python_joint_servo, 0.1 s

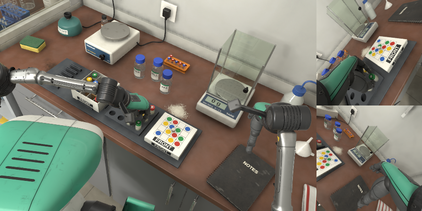R joints 152 82 -80 98 -87 107 -164, 434 -433 1138, 0 -1 -100, 100 0 0, 96, tips 15 -12 123, 21 106 124, 4 106 125, -13 107 122, -28 104 102. L joints 136 24 -96 107 90 -62 49, 485 -87 958, 0 1 -100, -77 64 1, 13, tips 15 -27 125, 15 -67 126, 6 -43 74, -10 -40 66, -21 -39 60. Torso joints 120. Base. Camera -67 -270 1724, 64 14 -76, 30 -95 8
right.servo_j([2.652, 1.438, -1.403, 1.717, -1.516, 1.861, -2.859])
right.gripper.move(0.096)
right.move_thumb(0.015, -0.012, 0.123)
right.move_index(0.021, 0.106, 0.124)
right.move_middle(0.004, 0.106, 0.125)
right.move_ring(-0.013, 0.107, 0.122)
right.move_little(-0.028, 0.104, 0.102)
left.servo_j([2.380, 0.411, -1.675, 1.871, 1.568, -1.086, 0.862])
left.gripper.move(0.013)
left.move_thumb(0.015, -0.027, 0.125)
left.move_index(0.015, -0.067, 0.126)
left.move_middle(0.006, -0.043, 0.074)
left.move_ring(-0.010, -0.040, 0.066)
left.move_little(-0.021, -0.039, 0.060)
torso.move(0.120)
base.move(0.000, 0.000, 0.000)

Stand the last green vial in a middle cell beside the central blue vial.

left.servo_j([2.380, 0.412, -1.675, 1.871, 1.568, -1.086, 0.861])
left.gripper.move(0.007)
left.move_thumb(0.015, -0.033, 0.124)
left.move_index(0.015, -0.061, 0.126)
left.move_ring(-0.010, -0.040, 0.065)
